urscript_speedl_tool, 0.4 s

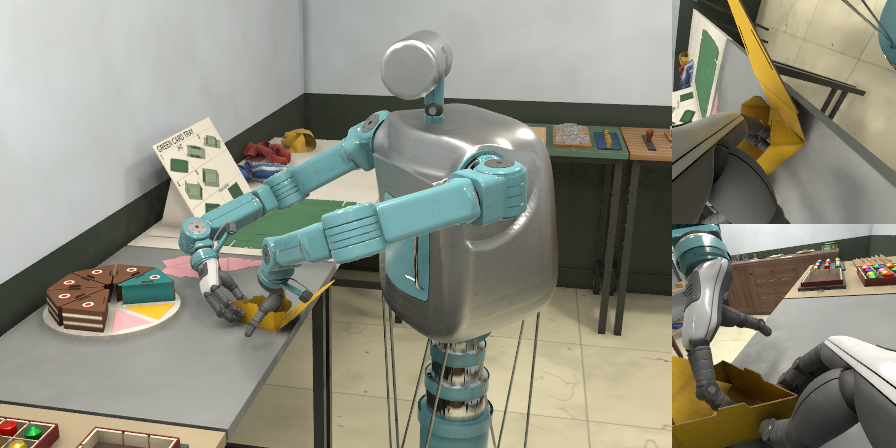R -211 771 1725, 72 67 -18, -28 5 -96, 24, tips 15 27 124, 21 65 126, 4 66 125. L -169 774 1650, -49 87 -7, -20 -19 -96, 96, tips 15 21 118, 22 -117 118, 4 -115 120. Base. Camera 1598, 0 31 95, 100 0 0

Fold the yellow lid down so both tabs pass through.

speedl(in_tool([0.002, 0.003, 0.004, 0.00, 0.00, 0.00]), a=5) # right
rq_move(239) # right
set_thumb([0.002, 0.023, -0.005]) # right
set_index([-0.003, -0.014, -0.004]) # right
set_middle([0.000, -0.011, -0.003]) # right
speedl(in_tool([0.000, 0.000, 0.000, 0.00, 0.00, 0.00]), a=5) # left
rq_move(0) # left
set_thumb([0.000, 0.000, 0.000]) # left
set_index([-0.005, 0.006, 0.002]) # left
set_middle([0.000, 0.000, 0.000]) # left
set_base([0.000, 0.000, 0.000])
